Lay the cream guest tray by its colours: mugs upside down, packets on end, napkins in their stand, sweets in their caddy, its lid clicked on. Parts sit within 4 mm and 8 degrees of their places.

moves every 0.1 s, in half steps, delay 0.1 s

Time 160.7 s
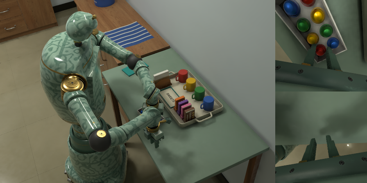C542 R491814493500600499559499419027e438742448 L493819538500600501599500486027e470764606

L501462504
L499454498
L496452493
L495456491
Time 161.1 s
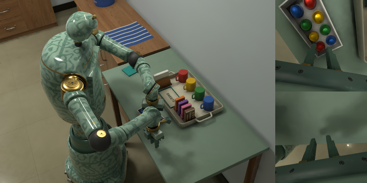C542 R491814493500600499559499419027e438742448 L494811539500600500599500486027e472760607

L496474495
L499490498
hold
hold
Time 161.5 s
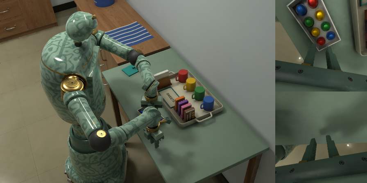C542 R491814493500600499559499419027e438742448 L493805537500600501599500486027e473757606

L492500528500502500507
L488502559500504500500
L481504591500510500500
L475504612501518502500
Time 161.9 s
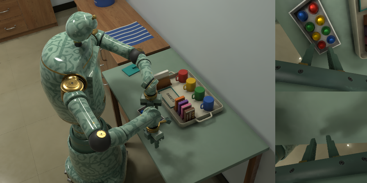C542 R491814493500600499559499419027e438742448 L492805543500600500599500484034e475758613

L472504623501522502500e512520623
L472504626501524502500e500520625
L472504626501524502500e490514623
L472504626501522502500e481508621
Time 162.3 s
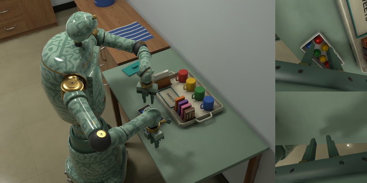C542 R491814493500600499559499419027e438742448 L487806567501600500595499470034e478762638

L472504626501522502500e471506621
L470504624501522502500e459506618
L470504624501522502500e447504615
L473506624503522503500e434500613
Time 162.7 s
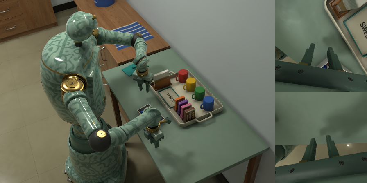C542 R491814493500600499559499419027e438742448 L481807594501600500589499455034e471764665

L472506626503520500500e422496611
L470506624503520500500e412490609
L472506623501522502500e401480602
L472506626501524502500e391468598
